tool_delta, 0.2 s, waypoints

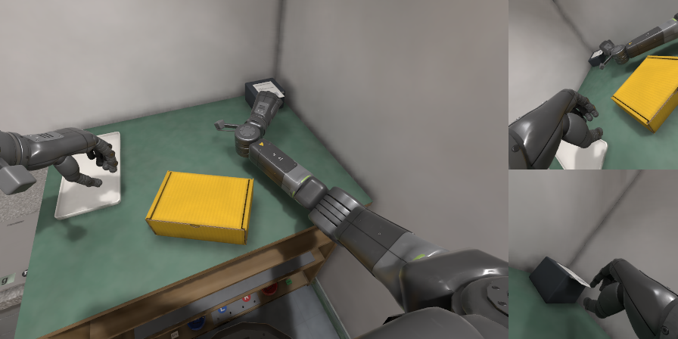R 56 455 690, 31 57 76, 21 -82 53, 12, tips 15 28 124, 15 65 125, 6 44 74, -10 40 66, -22 39 60. L -295 361 301, 7 99 15, -41 16 -90, 21, tips 15 -29 125, 21 -65 125, 4 -64 125, -12 -65 122, -27 -67 109. Base. Head -19 46. Camera 1372, 1 75 66, 100 -2 0

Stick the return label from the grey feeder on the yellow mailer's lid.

R498502500500500500499t500500500i500500500m500500500r500501500l501500500 L500500500500500500499t500500499i500500500m500500500r500500500l500500500 B500500500
